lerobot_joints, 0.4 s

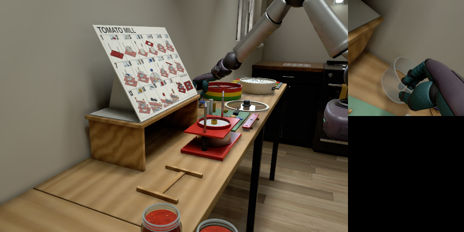R joints -2 41 -16 96 117 13 -114, 683 -70 105, 22 -1 -97, 97 -6 22, 0, tips 15 39 124, 24 54 125, 5 52 125, -10 43 56, -22 42 51. Torso joints 707. Base. Camera 195 1102 395, 44 -85 -29, -89 -46 0
{"j1.pos": -1.9, "j2.pos": 40.7, "j3.pos": -15.6, "j4.pos": 95.7, "j5.pos": 117.4, "j6.pos": 13.5, "j7.pos": -114.3, "grip.pos": 0, "thumb_x.pos": 14.8, "thumb_y.pos": 39.3, "thumb_z.pos": 123.6, "index_x.pos": 23.5, "index_y.pos": 53.8, "index_z.pos": 125.3, "middle_x.pos": 4.7, "middle_y.pos": 52.4, "middle_z.pos": 125.3, "ring_x.pos": -10.5, "ring_y.pos": 42.5, "ring_z.pos": 55.9, "little_x.pos": -22.0, "little_y.pos": 41.7, "little_z.pos": 50.8, "t1.pos": 707.3, "forward.pos": 0.0, "left.pos": 0.0, "turn_left.pos": 0.0}

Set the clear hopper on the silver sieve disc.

{"j1.pos": 2.6, "j2.pos": 23.2, "j3.pos": -9.6, "j4.pos": 104.1, "j5.pos": 78.7, "j6.pos": 17.8, "j7.pos": -88.0, "grip.pos": 0, "thumb_x.pos": 17.1, "thumb_y.pos": 59.3, "thumb_z.pos": 115.7, "index_x.pos": 21.3, "index_y.pos": 43.3, "index_z.pos": 121.0, "middle_x.pos": 4.9, "middle_y.pos": 41.8, "middle_z.pos": 119.4, "ring_x.pos": -10.7, "ring_y.pos": 42.8, "ring_z.pos": 55.7, "little_x.pos": -21.6, "little_y.pos": 41.7, "little_z.pos": 50.7, "t1.pos": 707.4, "forward.pos": 0.0, "left.pos": 0.1, "turn_left.pos": 0.0}
